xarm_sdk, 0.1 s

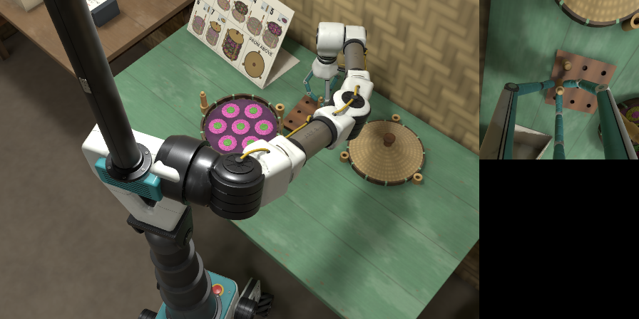R 685 -212 64, 0 0 -100, -86 50 0, 21, tips 0 -17 199, 14 8 199, -15 8 199. Base. Camera -448 -456 1494, 48 24 -84, 38 -92 -5
arm.set_servo_cartesian([685.2, -212.2, 63.8, 179.8, 0.1, -120.2])
arm.set_gripper_position(101)
arm.move_thumb(0.0, -17.4, 198.8)
arm.move_index(13.7, 7.8, 199.3)
arm.move_middle(-15.0, 8.4, 198.9)
base.move(0.0, 0.0, 0.0)

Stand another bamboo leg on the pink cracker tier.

arm.set_servo_cartesian([685.4, -212.2, 61.2, 179.9, 0.1, -120.2])
arm.set_gripper_position(69)
arm.move_thumb(0.0, -15.0, 198.9)
arm.move_index(10.6, 6.5, 199.3)
arm.move_middle(-12.7, 6.8, 198.9)
base.move(0.0, -0.2, 0.0)
